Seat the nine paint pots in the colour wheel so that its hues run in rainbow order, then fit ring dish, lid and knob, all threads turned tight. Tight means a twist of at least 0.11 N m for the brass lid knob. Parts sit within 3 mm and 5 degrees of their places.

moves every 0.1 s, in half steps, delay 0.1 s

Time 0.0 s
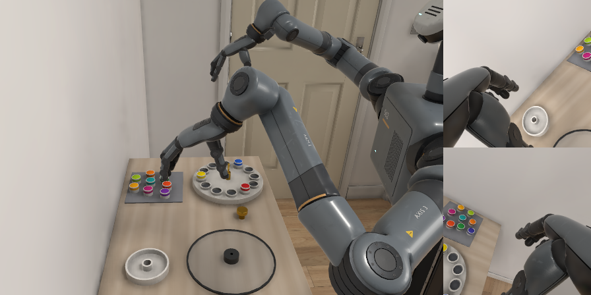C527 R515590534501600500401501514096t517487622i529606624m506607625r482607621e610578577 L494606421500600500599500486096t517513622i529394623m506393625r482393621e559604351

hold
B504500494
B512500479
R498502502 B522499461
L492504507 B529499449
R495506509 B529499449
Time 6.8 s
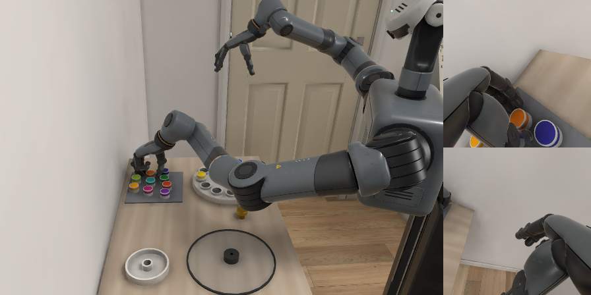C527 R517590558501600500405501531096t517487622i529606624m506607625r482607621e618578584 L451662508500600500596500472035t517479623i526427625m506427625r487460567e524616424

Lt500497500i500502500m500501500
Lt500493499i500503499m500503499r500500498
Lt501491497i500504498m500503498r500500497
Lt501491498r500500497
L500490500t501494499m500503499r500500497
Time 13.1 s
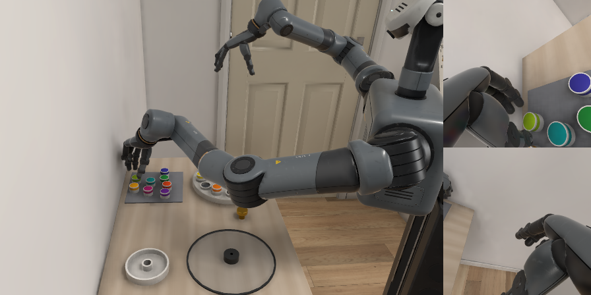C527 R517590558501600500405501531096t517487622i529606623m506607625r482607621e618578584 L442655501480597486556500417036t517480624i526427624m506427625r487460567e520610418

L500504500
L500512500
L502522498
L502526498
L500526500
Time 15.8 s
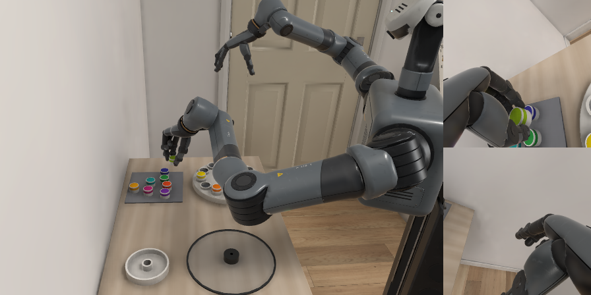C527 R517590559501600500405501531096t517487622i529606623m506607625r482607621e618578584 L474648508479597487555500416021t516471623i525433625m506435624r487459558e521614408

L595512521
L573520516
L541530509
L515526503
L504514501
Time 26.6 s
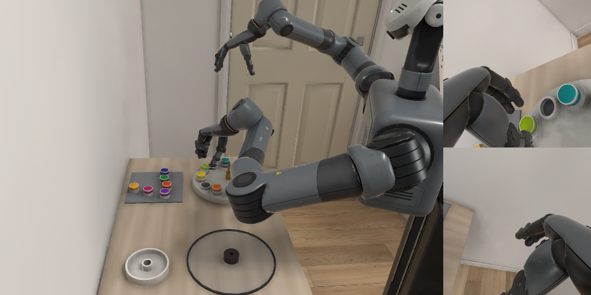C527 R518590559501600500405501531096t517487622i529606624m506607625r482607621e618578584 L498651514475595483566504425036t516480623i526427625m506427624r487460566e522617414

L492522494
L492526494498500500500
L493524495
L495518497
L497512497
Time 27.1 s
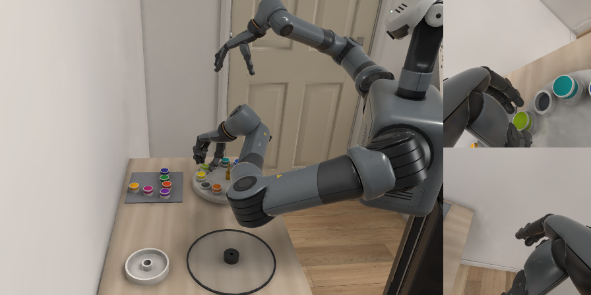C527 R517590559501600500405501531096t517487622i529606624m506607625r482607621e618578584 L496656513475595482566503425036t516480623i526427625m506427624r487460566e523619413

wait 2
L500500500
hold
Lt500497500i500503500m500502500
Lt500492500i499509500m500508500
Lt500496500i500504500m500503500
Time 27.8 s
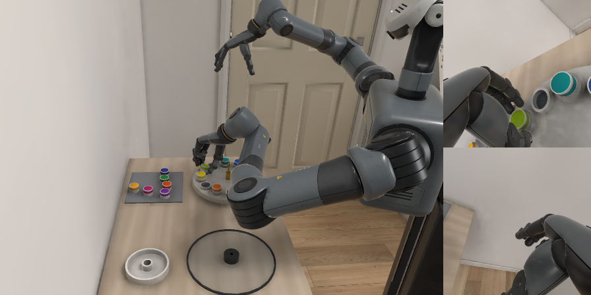C527 R517590558501600500405501531096t517487622i529606623m506607625r482607621e618578584 L496657512475595482566503425034t516478623i526428625m506428624r487460566e523619412

Lt501495499i500502499m500502499r500499499
Lt501491498i500503499m500503499r500500497
Lt501490498i500505499m500505499
Lt501493499i500504500m500503500r500500497
Li500504499r500500497
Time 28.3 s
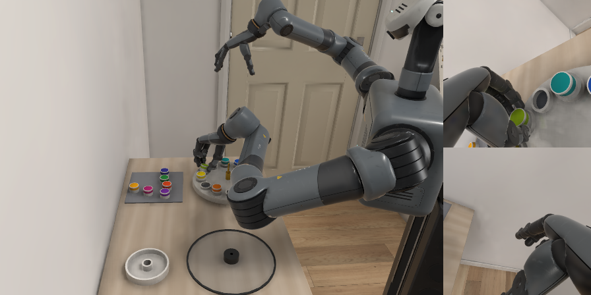C527 R518590558501600500405501531096t517487622i529606623m506607625r482607621e618578584 L496657512475595482566503425022t517472623i525433624m506434624r487460564e523619412

L500500500502500500500t501493499m500503499r500500497
L498498498505500495500i500505499r500500497
L495494497506500490500t501492498r500500497
L495492497509500486500
L495492495514498482500t501491498m500504499r500499498
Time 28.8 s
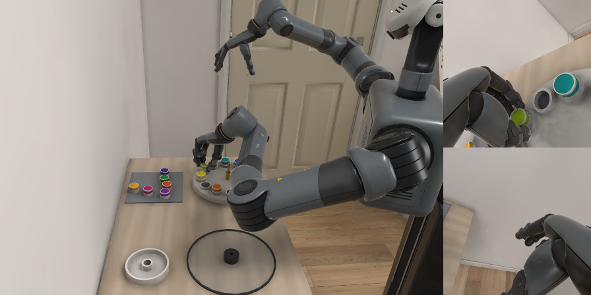C527 R517590558501600500405501531096t517487622i529606623m506607625r482607621e618578584 L495656512480597486566503425021t517472623i525434625m506434624r487460559e523620411

L493492495515498478500
L492492494514500478500i500505499r500499499
L495494495512500483500r500499499
L495494497511498485500
hold
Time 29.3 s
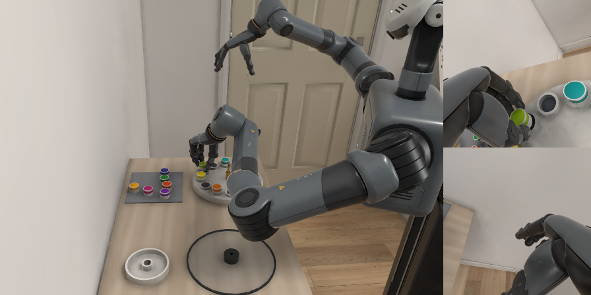C527 R517590558501600500405501531096t517487622i529606623m506607625r482607621e618578584 L495654512499600499567500426021t517472623i525434625m506434624r487458557e524622405

L500500498502500498500
L500500500
hold
hold
hold
L503504497509500502500
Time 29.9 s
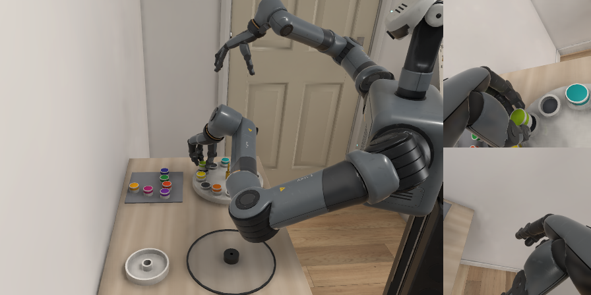C527 R517590558501600500405501531096t517487622i529606624m506607625r482607621e618578584 L494654512500600500567500426021t517472623i525434625m506434624r487458557e524622405

L505506497517500502500
L503508495513500503500
L502508498
L502508500
L500508502
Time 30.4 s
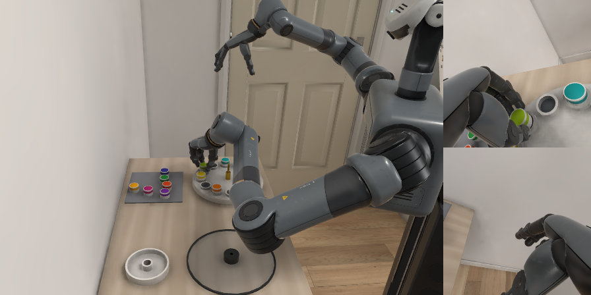C527 R517590558501600500405501531096t517487622i529606623m506607625r482607621e618578584 L495656511498600508567507426021t517472623i525434625m506434624r487458557e526625401

L500508500
L500506500
hold
hold
hold
hold
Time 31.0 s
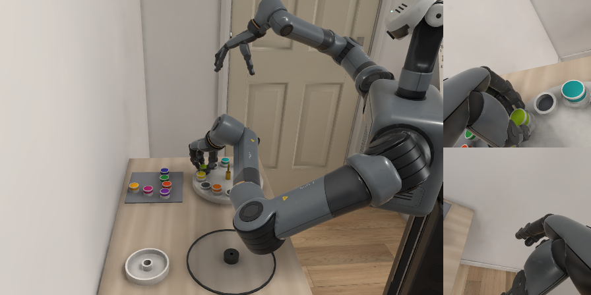C527 R517590558501600500405501531096t517487622i529606624m506607625r482607621e618578584 L495657512498600508567507426021t517472623i525434625m506434624r487458557e526626401

L500500500t500493498i500504499m500503499r500499500
L500502500t500498500i500501500m500501500
Lt500501500i500499500m500499500r500501500
L500496500t500501500i500498500r500501500
L500484500t500502500i500498500m500498500
L498474498500496500500t500502500i500497500m500497500
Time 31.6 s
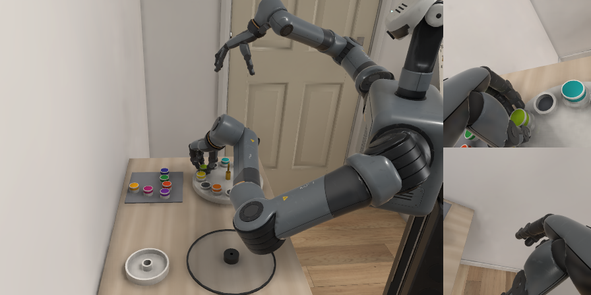C527 R517590558501600500405501531096t517487622i529606624m506607625r482607621e618578584 L495657512498600508567507426024t517473623i525432625m506433624r487458557e526626401

L484470493498484498500t500505500i500495500m500495500r500500502e492482508
L467474489495472497500r500501505e491482512
L454482486495466497500t500504500m500497500r500502506e492486518
L449490485495466497500r500501506
L447494485496466499500r500500505
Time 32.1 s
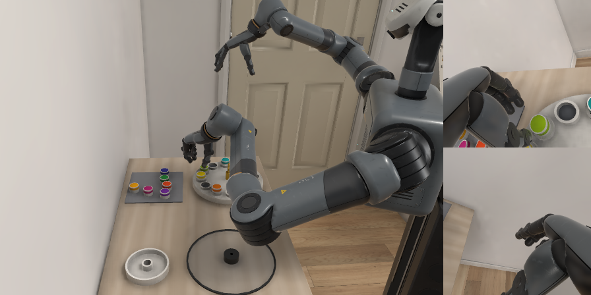C527 R518590558501600500405501531096t517487622i529606624m506607625r482607621e618578584 L489651509499600505579504439034t516478623i526427625m506428624r487460561e524622404

L449498483496466499500
L449502483496466499500r500500502
L447504483496468499500
L443508482496478499500
L442512480498488498500
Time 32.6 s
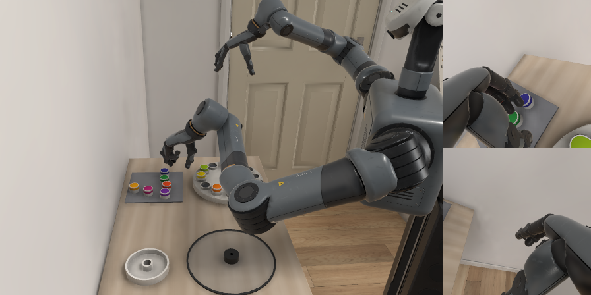C527 R518590558501600500405501531096t517487622i529606624m506607625r482607621e618578584 L473651505500600501595500469036t516479623i526427625m506427624r487460566e523620411

L453516484
L471520490
L487514495
hold
hold
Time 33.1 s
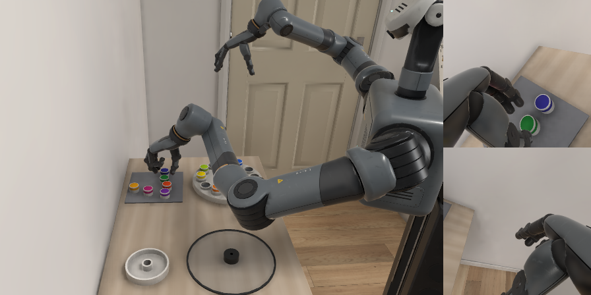C527 R517590558501600500405501531096t517487622i529606623m506607625r482607621e618578584 L464654502501600500596500472036t516479623i526427625m506427624r487460566e523620412

hold
L500512500
L500524498
L502530498
L502526500e502504498
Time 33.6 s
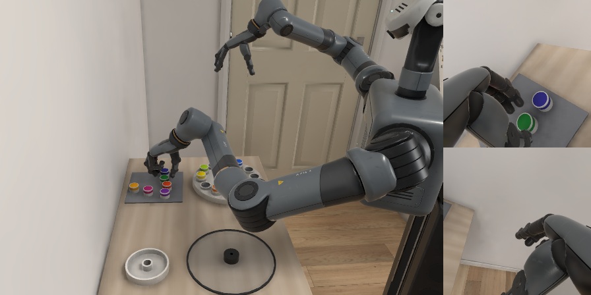C527 R517590558501600500405501531096t517487622i529606624m506607625r482607621e618578584 L464658501500600500596500472036t516479623i526427625m506427624r487460566e524621412

L502520500
L500512500
hold
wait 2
Lt500495500i499506500m500505500
Lt500489500i499511500m500511500
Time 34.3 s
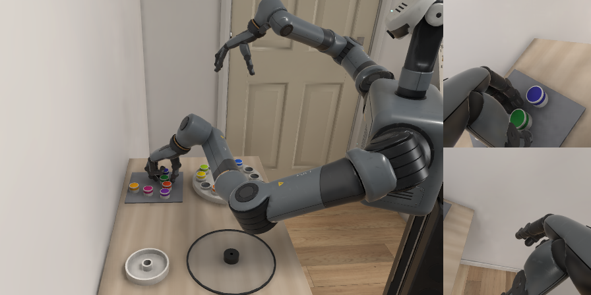C527 R517590558501600500405501531096t517487622i529606623m506607625r482607621e618578584 L464662501500600500596500472035t516479623i526427625m506427624r487460566e524622411

Lt501497500i500502500m500501500
Lt501493499i500503499m500503499r500500498
Lt501490497i500504498m500503498r500500497
Lm500505499
L500488500i500505499r500500497
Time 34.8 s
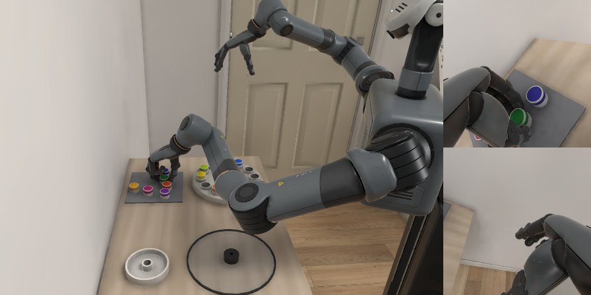C527 R517590558501600500405501531096t517487622i529606623m506607625r482607621e618578584 L464662501500600500596500472021t517471623i525433624m506433624r487460564e524622411

L500466500500502500500r500500497
L514448509500508500500
L542444521500516500500r500500497
L569454533500520500500
L586470542498522500500
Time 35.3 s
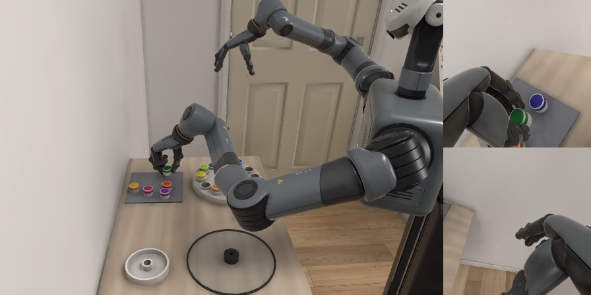C527 R517590558501600500405501531096t517487622i529606624m506607625r482607621e618578584 L470651505500600500593500464021t517471623i525434624m506433624r487460560e523619411

L593484548500524500500r500499498e501502512
L596492550500524500500e502504516
L593500546500522500500e504508519
L586508544500522498500t501493499r500499499e507510521
L565518532500518498500
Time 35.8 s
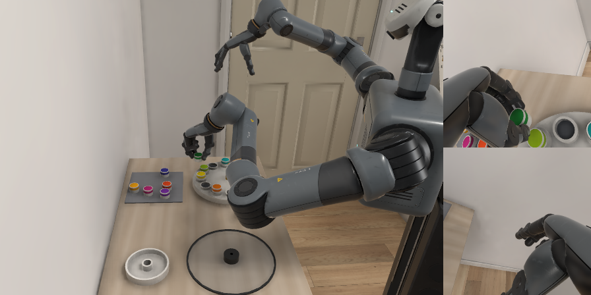C527 R517590558501600500405501531096t517487622i529606624m506607625r482607621e618578584 L495649517499600500583500445021t517471623i525434624m506433624r487459558e524621416

L537528518500512500500
L514524507t501491498i500505499m500505498r500499499
hold
L500502500
hold
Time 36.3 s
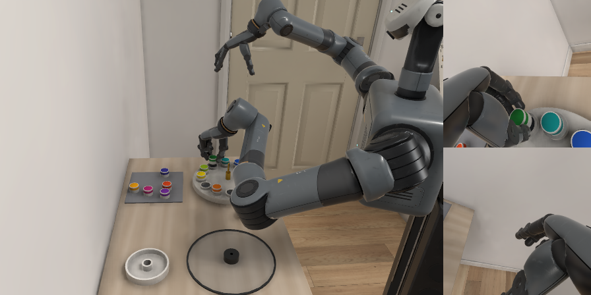C527 R517590558501600500405501531096t517487622i529606623m506607625r482607621e618578584 L502654521500600500579500439021t517471623i525434624m506434624r486457556e525623416

hold
L500504498
L499508496
L500508498498500502500
L500508500
L500508500
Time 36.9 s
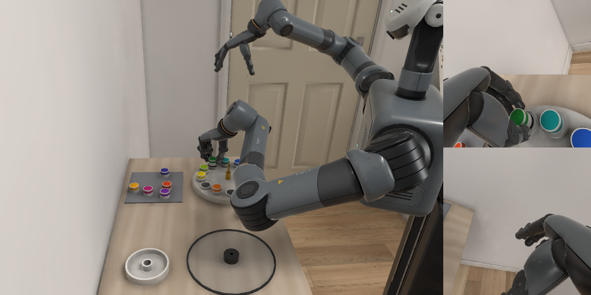C527 R517590558501600500405501531096t517487622i529606623m506607625r482607621e618578584 L502655520499600499579500439021t517471623i525434624m506434624r486457556e525624416

L502510500
L502510500
L500510500
hold
hold
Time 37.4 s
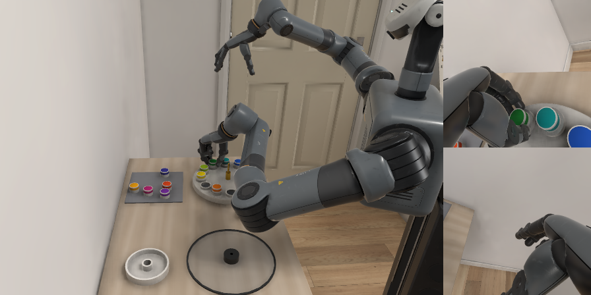C527 R517590558501600500405501531096t517487622i529606624m506607625r482607621e618578584 L502657520499600499579500439021t517471623i525434624m506434624r486457556e526625416

hold
L500500498t500495499i500503499m500502499
L500502498t500501500i500501500m500501500
L500500500i500499500m500499500
L500496500t500501500i500498500m500498500
L500484500t500502500i500497500m500497500
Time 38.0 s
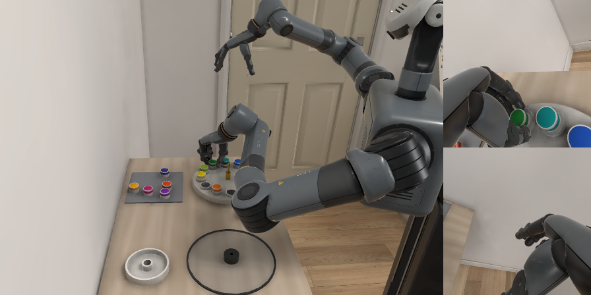C527 R518590558501600500405501531096t517487622i529606623m506607625r482607621e618578584 L502658520499600499579500439024t517473623i525433625m506433624r486457556e526625416

L495470497t500503500i500497500m500497500
L475464479t500505500i500495500m500495500r500501504
L450466460500498498500r500501505
L430478444t500503500r500501505e489480453
L417490435502498500500m500499501r500501505e491482445
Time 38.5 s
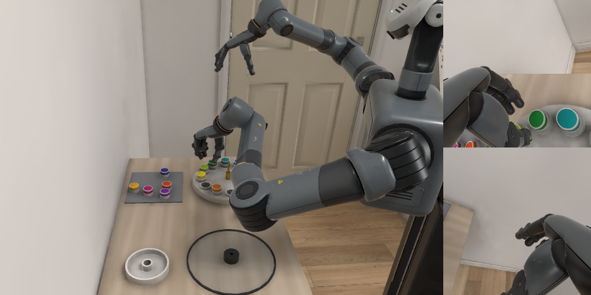C527 R518590559501600500405501531096t517487622i529606623m506607625r482607621e618578584 L496651516499600499580500439033t517478623i526428625m506428624r487458559e524622413

L412498430502498500500r500501505
L414506431t500501500r500501504
L422512438500498500500
L432518446
L450524460r500500501
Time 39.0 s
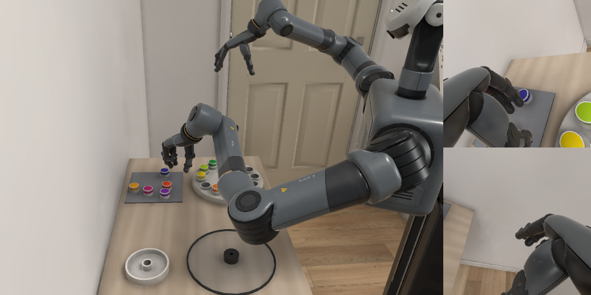C527 R517590558501600500405501531096t517487622i529606623m506607625r482607621e618578584 L472651497500600500581500441036t517479623i526427625m506427625r487460566e523619398

L470524476
L487516489
hold
hold
hold
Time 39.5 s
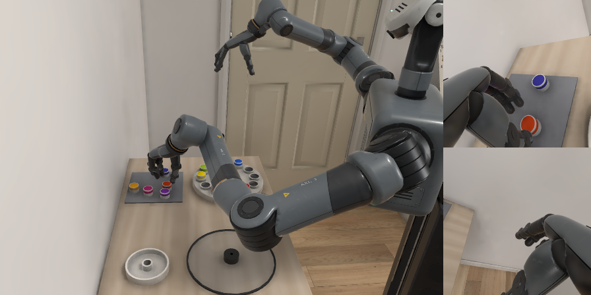C527 R517590558501600500405501531096t517487622i529606623m506607625r482607621e618578584 L466655492500600500581500441036t517479623i526427625m506427625r487460567e524620396

hold
L502512500
L504524499
L504528499
L502524500
L500518500
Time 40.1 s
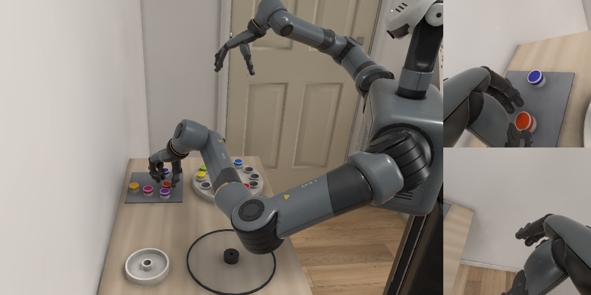C527 R517590558501600500405501531096t517487622i529606624m506607625r482607621e618578584 L467659492500600500581500441036t517479623i526427625m506427625r487460567e525621396

L500512500
hold
hold
hold
Lt500495500i500505500m500506500
Lt500489500i499511500m500512500
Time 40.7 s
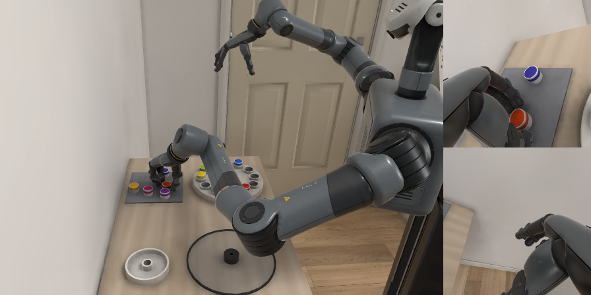C527 R517590558501600500405501531096t517487622i529606623m506607625r482607621e618578584 L467662492500600500581500441036t517479623i526427625m506427625r487460567e526623396

Lt500497500i500501500m500502499
Lt501493498i500503499m500503498r500500498
Lt501490498i500504499m500503498r500500497
Lt501490498m500505499
L500488500r500500497
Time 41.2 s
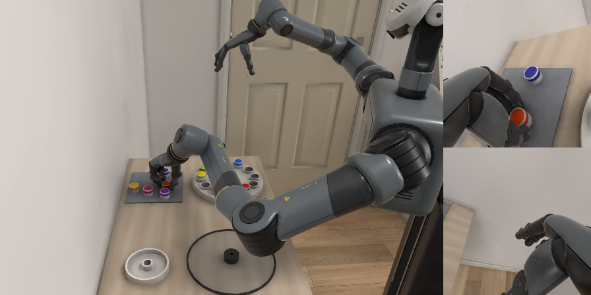C527 R517590558501600500405501531096t517487622i529606623m506607625r482607621e618578584 L467662492500600500581500441022t517472623i525433624m506434624r487460565e525623396

L500466500500504500500i500506499m500505499r500500497
L516450496500512500500r500500497
L543446490500524500500t501491498r500500497e496476466
L568456484500532498500e501480452
L586468480500536498500r500499497e510488446
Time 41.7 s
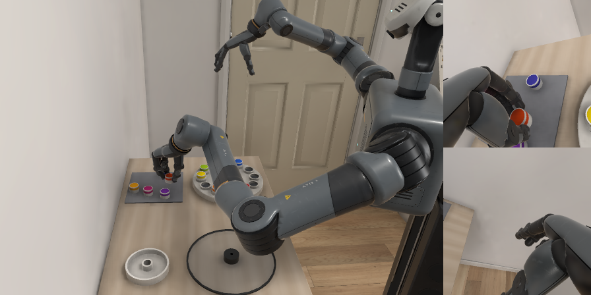C527 R517590559501600500405501531096t517487622i529606624m506607625r482607621e618578584 L473652491499600500573501431021t517471623i525434625m506435624r487460560e525618390

L594482478500536500500e516494445
L596490478500536500500
L598496480500538498500r500499498
L596500480500538498500
L594506480500536498500
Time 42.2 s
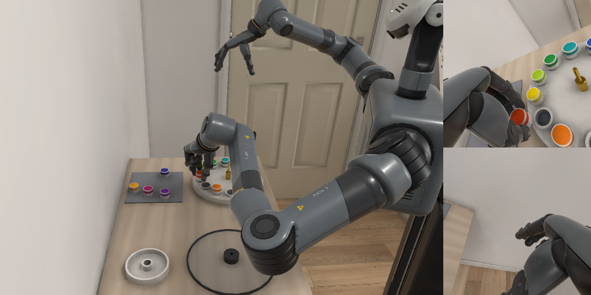C527 R517590558501600500405501531096t517487622i529606623m506607625r482607621e618578584 L496648486499600500548501412021t517471623i525434625m506435624r487458557e529617378

L588512480500534498500
L566520485500528498500
L537528491500518498500
L514526497500508498500
L504514501500504498500
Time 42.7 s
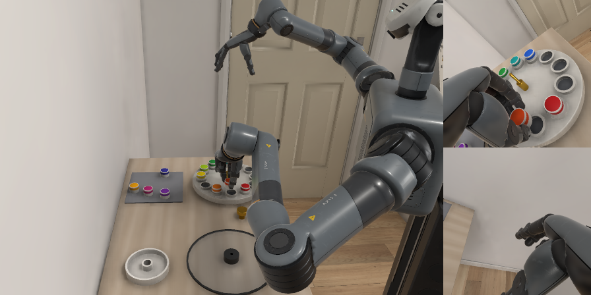C527 R518590558501600500405501531096t517487622i529606623m506607625r482607621e618578584 L516653481500600500522500403021t517471623i525434625m506435624r486458556e534618370

hold
L500500500
hold
L502502498502500498500
L505506495505500497500
